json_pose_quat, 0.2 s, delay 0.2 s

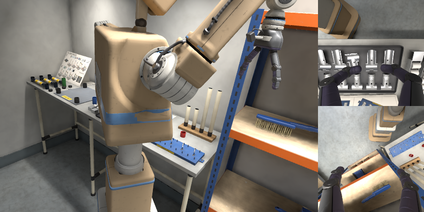R 364 -187 532, 0 0 -100, 0 100 0, 126, tips 0 -74 146, 0 74 147. L -4 586 92, 0 -1 -100, -58 81 0, 40, tips 0 29 130, 0 -28 130. Base. Camera -172 -676 670, 35 85 -39, 94 -34 10
{"right": {"position": [0.364, -0.187, 0.532], "rotation": [0.001, 0.000, -1.000, 0.000], "gripper": 0.126, "thumb": [0.000, -0.074, 0.146], "index": [0.000, 0.074, 0.147]}, "left": {"position": [-0.004, 0.586, 0.092], "rotation": [0.003, 0.306, -0.952, 0.003], "gripper": 0.040, "thumb": [0.000, 0.029, 0.130], "index": [0.000, -0.028, 0.130]}, "base": [0.000, 0.000, 0.000]}

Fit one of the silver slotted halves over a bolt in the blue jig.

{"left": {"position": [-0.025, 0.647, 0.059], "rotation": [0.001, 0.296, -0.955, 0.001], "thumb": [0.000, 0.028, 0.130], "index": [0.000, -0.029, 0.130]}}
